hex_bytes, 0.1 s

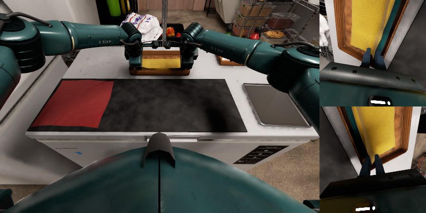R 113 406 569, 1 90 44, 0 -44 90, 14. L -99 406 571, 1 90 44, 0 44 -90, 14. Base. Head 0 52. Camera 1287, 0 79 61, 100 0 0

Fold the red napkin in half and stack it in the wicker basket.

7FD7F97D3800800800DF88018087D3800800800DF9800800800800800
